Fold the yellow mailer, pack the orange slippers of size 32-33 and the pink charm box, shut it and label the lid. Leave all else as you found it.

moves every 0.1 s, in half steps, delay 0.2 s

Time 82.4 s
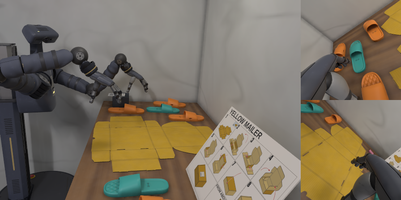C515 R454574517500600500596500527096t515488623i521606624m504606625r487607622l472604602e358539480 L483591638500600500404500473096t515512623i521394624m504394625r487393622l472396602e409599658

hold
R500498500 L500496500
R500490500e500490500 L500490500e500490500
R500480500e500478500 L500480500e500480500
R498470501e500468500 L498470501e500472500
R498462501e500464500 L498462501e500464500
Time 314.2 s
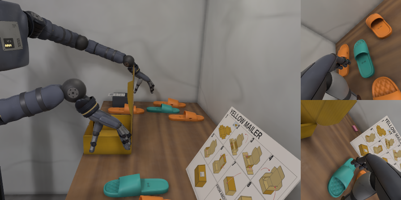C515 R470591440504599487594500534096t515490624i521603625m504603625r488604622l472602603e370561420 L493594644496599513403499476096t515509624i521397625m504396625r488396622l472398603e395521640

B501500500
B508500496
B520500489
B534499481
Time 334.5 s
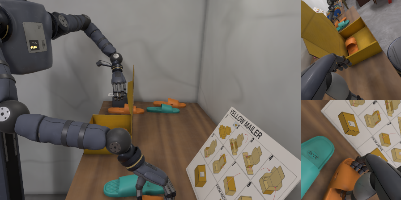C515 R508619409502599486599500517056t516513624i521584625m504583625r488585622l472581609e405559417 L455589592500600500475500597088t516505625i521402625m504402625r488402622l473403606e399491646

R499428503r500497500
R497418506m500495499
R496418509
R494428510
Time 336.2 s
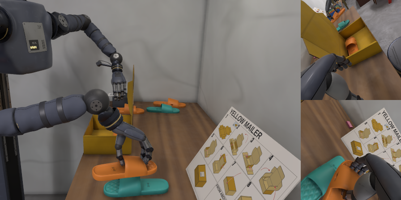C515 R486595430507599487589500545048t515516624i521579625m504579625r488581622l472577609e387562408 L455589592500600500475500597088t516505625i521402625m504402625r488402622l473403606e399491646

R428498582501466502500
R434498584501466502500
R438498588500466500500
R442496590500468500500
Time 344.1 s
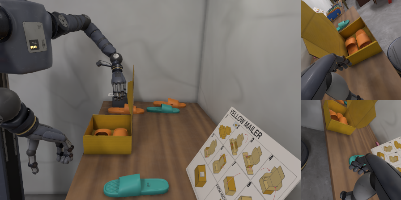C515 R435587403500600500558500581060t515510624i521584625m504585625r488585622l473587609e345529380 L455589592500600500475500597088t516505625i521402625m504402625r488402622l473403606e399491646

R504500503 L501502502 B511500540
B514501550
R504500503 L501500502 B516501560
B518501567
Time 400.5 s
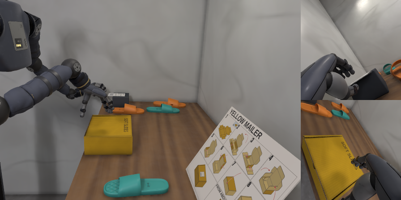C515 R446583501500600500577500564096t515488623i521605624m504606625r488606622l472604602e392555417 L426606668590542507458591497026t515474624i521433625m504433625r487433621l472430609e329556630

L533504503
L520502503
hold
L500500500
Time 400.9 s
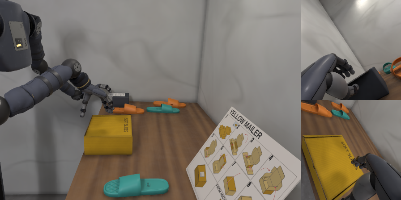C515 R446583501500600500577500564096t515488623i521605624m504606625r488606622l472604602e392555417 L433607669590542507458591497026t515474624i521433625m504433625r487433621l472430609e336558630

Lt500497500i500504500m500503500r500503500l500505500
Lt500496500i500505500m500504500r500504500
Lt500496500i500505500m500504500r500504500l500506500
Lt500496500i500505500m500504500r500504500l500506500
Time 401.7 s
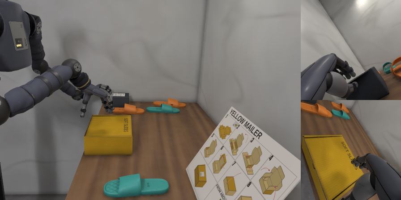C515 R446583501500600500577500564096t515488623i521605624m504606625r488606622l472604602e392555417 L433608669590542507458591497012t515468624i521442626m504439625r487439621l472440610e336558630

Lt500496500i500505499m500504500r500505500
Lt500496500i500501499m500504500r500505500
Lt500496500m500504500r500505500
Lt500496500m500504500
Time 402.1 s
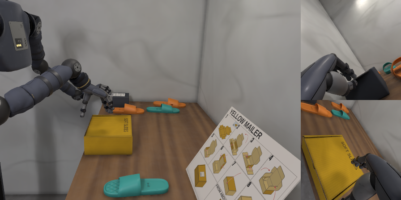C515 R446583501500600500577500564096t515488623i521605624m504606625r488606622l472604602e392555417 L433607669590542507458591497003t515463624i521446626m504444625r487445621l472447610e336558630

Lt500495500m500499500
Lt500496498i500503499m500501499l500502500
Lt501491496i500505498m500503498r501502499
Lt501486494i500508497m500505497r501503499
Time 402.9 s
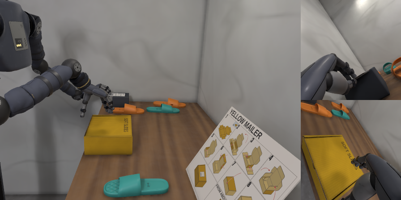C515 R446583501500600500577500564096t515488623i521605624m504606625r488606622l472604602e392555417 L433606668590542507458591497000t515459624i521447625m504447625r488448622l472449610e335557630

L471454497t501489496r500503499
L474444498i499507497
L478434498
L481424499
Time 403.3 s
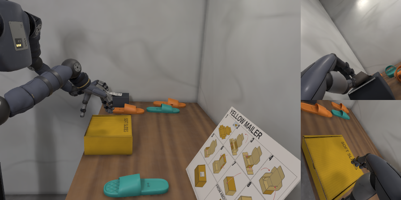C515 R446583501500600500577500564096t515488623i521605624m504606625r488606622l472604602e392555417 L427597668590543507458591497000t515458623i521447625m504447625r488451621l472449610e324551632

L480422497
L480424497
L483434498
L491462500
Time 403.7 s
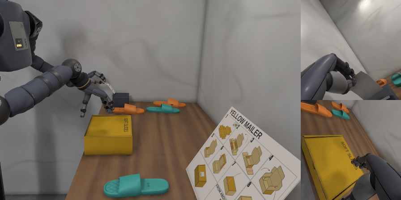C515 R446583501500600500577500564096t515488623i521605624m504606625r488606622l472604602e392555417 L424583668590543507457590497000t515458623i521447625m504447625r488451621l472449610e314543634

L498488501
hold
hold
L499500498
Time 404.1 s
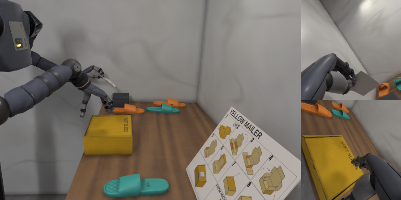C515 R446583501500600500577500564096t515488623i521605624m504606625r488606622l472604602e392555417 L422576668590542507458591497000t515458623i521447625m504447625r488451621l472449610e309538635

hold
hold
hold
hold
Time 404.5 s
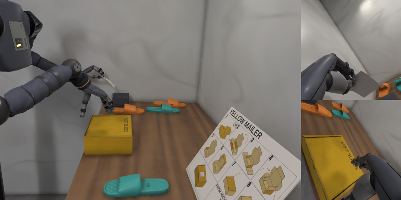C515 R446583501500600500577500564096t515488623i521605624m504606625r488606622l472604602e392555417 L422576668590542507458591497000t515458623i521447625m504447625r488451621l472449610e309538635

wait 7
Lt501491497i499508497m501504498
hold
hold
hold
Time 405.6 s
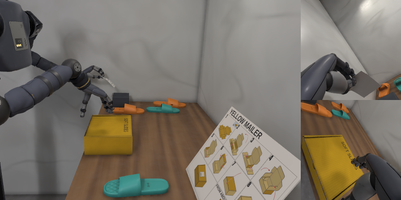C515 R446583501500600500577500564096t515488623i521605624m504606625r488606622l472604602e392555417 L422576668590542507458591497000t515458623i521447625m504447625r488451621l472449610e309538635

hold
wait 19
Le504486512
L500500500e509472525
Le515462533
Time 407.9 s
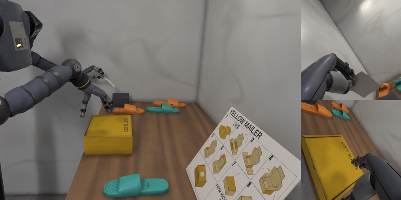C515 R446583501500600500577500564096t515488623i521605624m504606625r488606622l472604602e392555417 L422576668590542507458591497000t515458624i521447625m504447625r488451621l472449610e309538635

Le519458535
Le524456537
Le528458535
Le531458533
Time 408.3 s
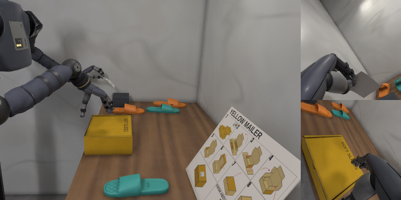C515 R446583501500600500577500564096t515488623i521605624m504606625r488606622l472604602e392555417 L422576668590542507458591497000t515458624i521447625m504447625r488451621l472449610e313528643

Le536458533
Le539458531
Le546460530
Le546462525
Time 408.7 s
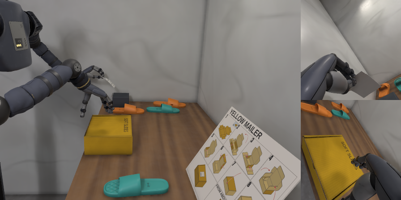C515 R446583501500600500577500564096t515488623i521605624m504606625r488606622l472604602e392555417 L422576668590542507458591497000t515458624i521447625m504447625r488451621l472449610e319521648

Lt502490496l500501500e549464523
Le553466522
Le552472517
Le545478512
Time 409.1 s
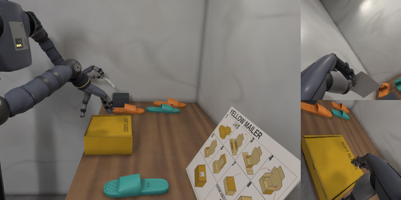C515 R446583501500600500577500564096t515488623i521605624m504606625r488606622l472604602e392555417 L422576668590542507458591497000t516458623i521447625m504447625r488451621l472450610e332511655

Le536484508
Le528488505
Le527492504
hold
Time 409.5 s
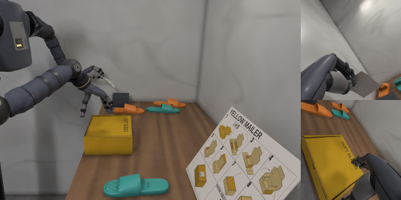C515 R446583501500600500577500564096t515488623i521605624m504606625r488606622l472604602e392555417 L422576668590542507458591497000t516458623i521447625m504447625r488451621l472450610e339508656

Le512498501
hold
Le513496500
hold
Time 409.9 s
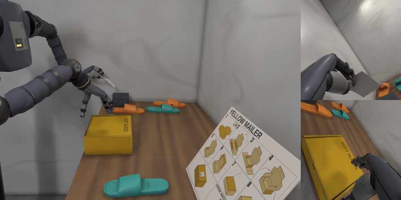C515 R446583501500600500577500564096t515488623i521605624m504606625r488606622l472604602e392555417 L422576668590542507458591497000t516458623i521447625m504447625r488451621l472450610e342506657

R503500496500496500500 L505498488
R508502493498490501500 L507502462
R512502489498486501500 L512500434
R516502487501482502500 L518498411
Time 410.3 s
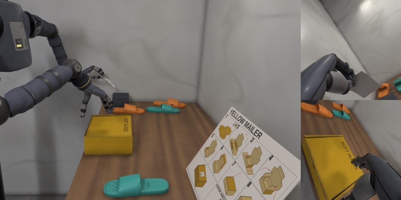C515 R447583501500600500575500566096t515488623i521605624m504606625r488606622l472604602e392555416 L423576666590542507458591497000t516458623i521447625m504447625r488451621l472450610e344506657

R517502486501482502500 L523498399499500503500
R517502486499482503500 L523498396e501514497
R517502486499480503500 L523498396
R517502486499480503500 L523498396
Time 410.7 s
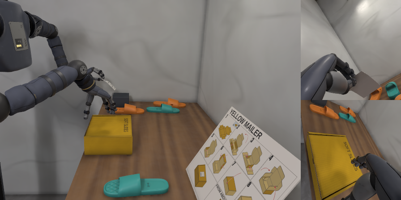C515 R450583498498600500566501575096t515488623i521605624m504606625r488606622l472604602e394552414 L426576647590543508457590497000t516458623i521447625m504447625r488451621l472450610e344506657

R517502486499482503500 L521500396
R516502487499482503500 L523498395
R514502488499480503500 L523498395499500503500
R515502490499480503500 L521498396
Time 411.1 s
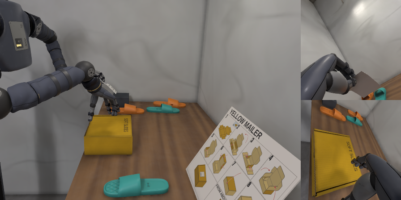C515 R454584495496600498553504585096t515488623i521605624m504606625r488606622l472604602e397548412 L431576621590543508457590496000t516458623i521447625m504447625r488451621l472450610e341518655

R517502489498482501500 L522498397
R514502488498482501500 L522498397
R514502488499480503500 L522500397
R516502487499480503500 L521500396e510586447
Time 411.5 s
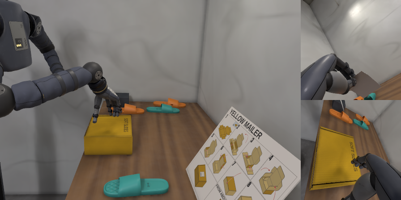C515 R457584493495600497542505591096t515488623i521605624m504606625r488606622l472604602e399546413 L435576601589545508456590496000t516458623i521447625m504447625r488451621l472450610e339531650

R517502489498482501500 L523498395e516582441
R515502490498482501500 L523498396499500503500e518580433
R513502491499482503500 L522500397
R512502489499482503500 L522498397
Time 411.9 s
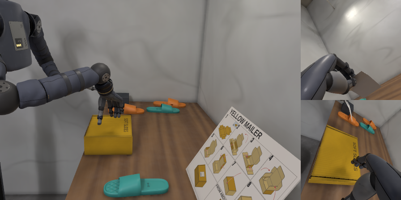C515 R460585490494600495526507596096t515488623i521605624m504606625r488606622l472604602e403544414 L440575576589545508455589496000t516458623i521447625m504447625r488451621l472450610e342554634

R514502488498480501500 L521498396
R517502486498480501500 L522500397
R519504485498482501500 L522500397e534552411
R517504486496482502500 L522498397499500503500e537544409
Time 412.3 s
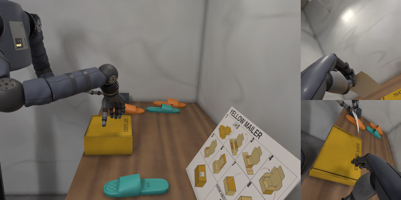C515 R463585487494600493514508599096t515488623i521605624m504606625r488606622l472604602e405543416 L444575556589546508455589496000t516458623i521447625m504447625r488451621l472450610e345566621

R518502488496480502500 L523498396t502491497i499509497
R517502489498480501500 L521498396
R514502488498482501500 L519498405e535518417
R512502489498486501500 L515498426e538508441
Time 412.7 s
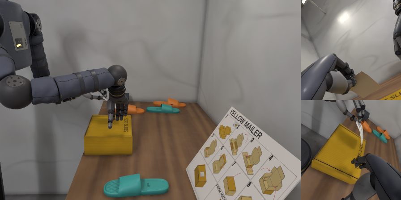C515 R467586484494599490499509600096t515488623i521605624m504606625r488606622l472604602e409541419 L449575533588547509454589495000t516459624i520448625m504448625r488451621l472450610e352576600

R509500495498490501500 L510500451e527504462
L505500479
hold
R500498500
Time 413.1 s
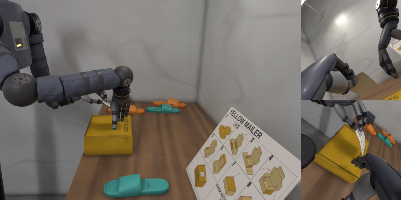C515 R469586482494599489490510599096t515488623i521605624m504606625r488606622l472604602e413540422 L452575519588547509454589495000t515459624i520448625m504448625r488451621l472450610e359579585

L498500501501500502500
hold
hold
hold
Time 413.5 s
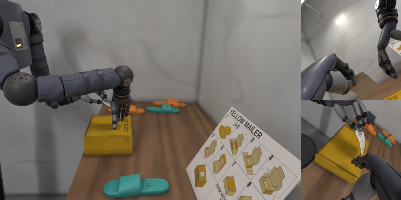C515 R469586482494599489490511599096t515488623i521605624m504606625r488606622l472604602e413540422 L452575519588547509453588496000t515459624i520448625m504448625r488451621l472450610e359579585

hold
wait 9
Lm500502499
hold
hold
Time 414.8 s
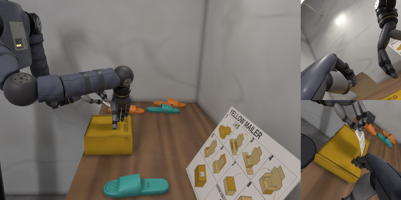C515 R469586482494599489490511599096t515488623i521605624m504606625r488606622l472604602e413540422 L452575519588547509453588496000t515459624i520448625m504448625r488451621l472450610e359579585

hold
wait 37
L501504502
L508520502500502500500
L514540501500504500500
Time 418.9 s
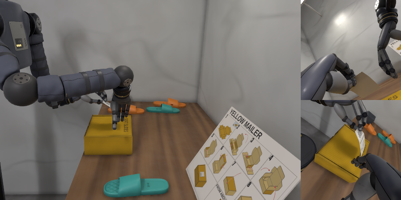C515 R469586482494599489490511599096t515488623i521605624m504606625r488606622l472604602e413540422 L452575519588547509453588496000t515459624i520448625m504447625r488451621l472450610e359579585

L512552501500504500500
L503552501500504500500
L488546499
R497500504 L473542496
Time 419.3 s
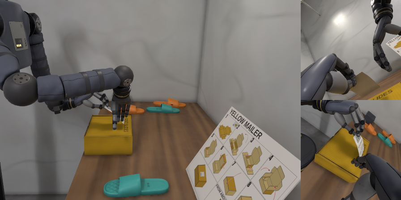C515 R469586482494599489490511599096t515488623i521605624m504606625r488606622l472604602e413540422 L454582519588547507453588497000t515459624i520448625m504447625r488451621l472450610e360578586

R494506523 L469540497e489500501
R493514549 L473540496
R489520576 L483536498
R487526589 L488532499
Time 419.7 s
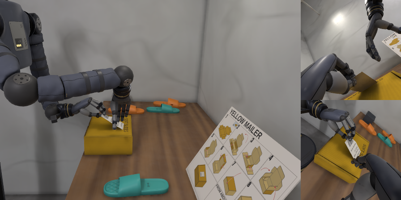C515 R469587484494599489490511599096t515488623i521605624m504606625r488606622l472604602e413540423 L449592519588547506453588497000t515459624i520448625m504447625r488451621l472450610e358579586

R488536579 L494518501t501491497m500502500
R490542558
R493542533 L499500498
R496538514
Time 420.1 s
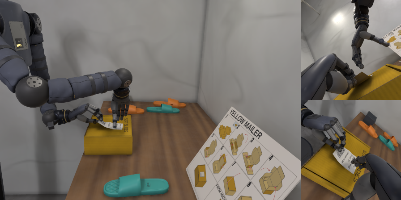C515 R467592501494599489490511599096t515488623i521605624m504606625r488607622l472604602e416544433 L447598519588547506453588497000t515459624i520448625m504447625r488451621l472450610e357579585

R499532503
R500528500 Lt501492498i500506498
R500520500 L498496501t500497499i500502499m500501499
Rm499502501 L501496502t500501500i500499500m500499500r500499500l500499500
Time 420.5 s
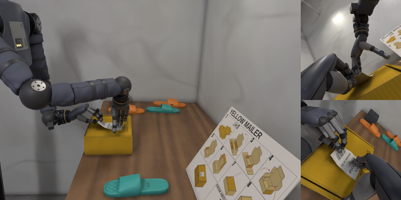C515 R466601506494599489490510599096t515488623i521605624m505605625r488606622l472604602e415548437 L446598518588547506453588497000t515459624i520448625m504447626r488451621l472450610e357579585

L501494502t500502500i500498500m500498500r500497500l500497500
Rm498503501 L500494500t500503500i500496500m500496500r500496500l500496500
Rm498504501 Lt500504499i500495500m500495500r500495500l500495500
Lt500508499i500492500m500492500r500489501l500487500
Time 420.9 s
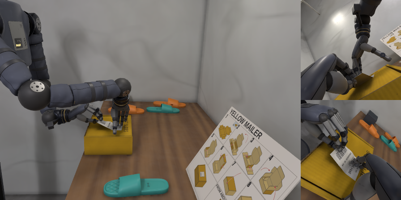C515 R466601506495600492490508599096t515488623i521605624m505604624r488606622l472604602e414548437 L446597519588547506453588497001t515462625i520447625m504446625r488449621l473448609e357579586

Rm497505501 Lt500507499i500493500l500489500
Lt500506500r500493500
Rm497506501 Lr500497500
Rm497506501
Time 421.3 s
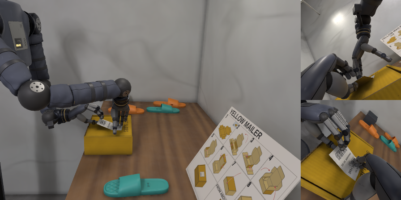C515 R466601506495600492490508599096t515488623i521605624m505604625r488606622l472604602e414548437 L447597519588547506453588497017t515470624i520439625m504438625r488440622l473437610e357579586

Rm497506501
R499516498 L496500500t500499500
Rm497507500 L484500500t500498500
L471498497t500497500
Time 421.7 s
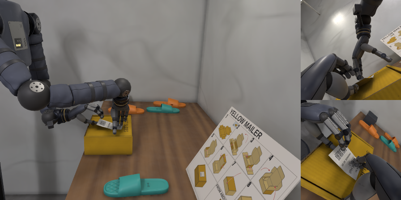C515 R466601506495600492490507599096t515488623i521605624m505605625r488606622l472604602e414548437 L446597518588547506453588497022t515474624i520437625m504437625r488437621l473435610e357579586

Rm496506500 L460496494t500497499i501500500
R495506496 L454490495t501505499i501492501m500492500r500492500l500492500
R487486493m494498502e503490485 L443480499t501515499i500484501m500485500r500489500l500487500e468498517
R474476494m495496502 L447472520t501522500i500477500m500483500r500483501l498478500e467494536
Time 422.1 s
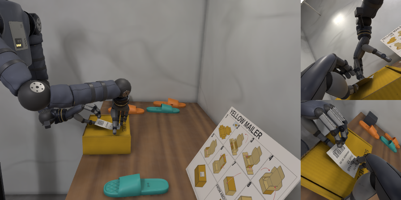C515 R466601506494600492489507599096t515488623i521605624m507612624r488606622l472604602e414548437 L442597519588547506453588497021t514473625i521437625m504437625r488437621l473435610e354579586

R461484496m500495500 L461462553t500525500i500475499m500480500r500478501l500479498e468486563
R460508497m502496499 L470454580t500523500i500476499m500474500r500476501l501482495e470478582
R477524499m503497499 L475450593t500517499m500476500r500479499l501487495e473470592
R493528499 L480454588t500510498i500493499r500487499e476466586
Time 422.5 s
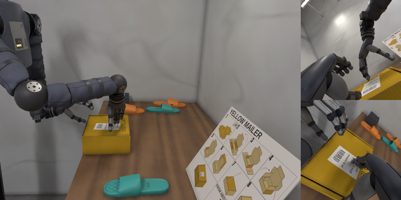C515 R461598505494599489490510599096t515488623i521605624m501609626r488606622l472604602e413548432 L431591523588547506453588497064t515494624i521413626m504417626r487417623l471411609e346578594

R502518499 L486462571i500496499r500492499l499493496e483468569
R495508496 L491476546
R484486495 L498488522l500498499
R469476494m501501501 L501496506
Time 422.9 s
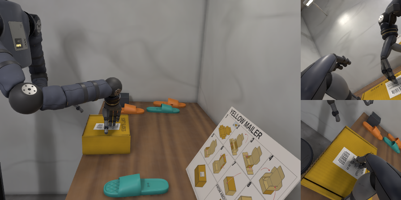C515 R458601505495599490490509599096t515488623i521605624m504605624r488606622l472604602e411549431 L427581541588547506453588497096t515512623i521397625m504394626r487395622l472398603e342571612

R459484495
R459508495
R476526497 Ll500499500
R495530498
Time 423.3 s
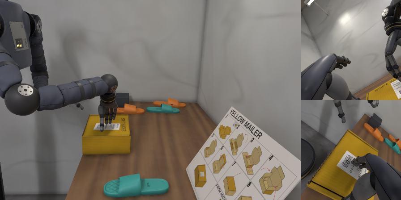C515 R452598504494599489490510599096t515488623i521605624m504607625r488606622l472604602e408549427 L427579544588547506453588497096t515512623i521394624m504394626r487394622l472396602e341569615

R503518501
R501504497
R501476497m498501501
R504446491
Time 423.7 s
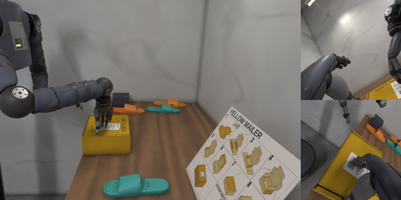C515 R449601504495599491490509599096t515488623i521605624m505605625r488606622l472604602e406551426 L426579544588547506453588497096t515512623i521394624m504394626r487394622l472397603e341569615

R511424469
R514424442
R522436420
R524452414
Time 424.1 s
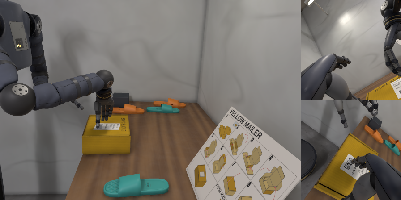C515 R450589500494599489490510599096t515488623i521605624m503607626r488607622l472604602e408545421 L426579544588547506453588497096t515512623i521394624m504394626r487394622l472397603e341569615

R522464427m501500500
R516476450
R506490478
hold
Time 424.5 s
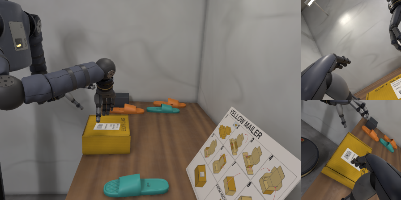C515 R454580484494599489490510599096t515488623i521605624m504607626r488606622l472604602e406540413 L426579544588547506453588497096t515512623i521394624m504394626r487394622l472397603e341569615

hold
R501500502
hold
R500500500
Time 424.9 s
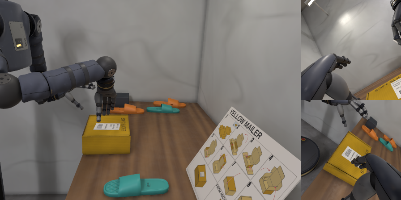C515 R455579482494599489490511599096t515488623i521605624m504607626r488606622l472604602e405539412 L426579544588547506453588497096t515512623i521394624m504394626r487394622l472397603e341569615

hold
hold
hold
hold
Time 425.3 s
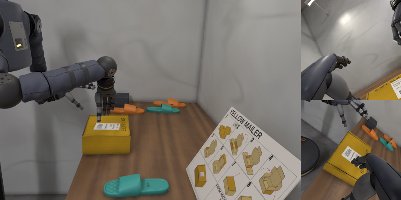C515 R455579482494599489490511599096t515488623i521605624m504607626r488606622l472604602e405539412 L426579544588547506453588497096t515512623i521394624m504394626r487394622l472397603e341569615

hold
hold
hold
hold
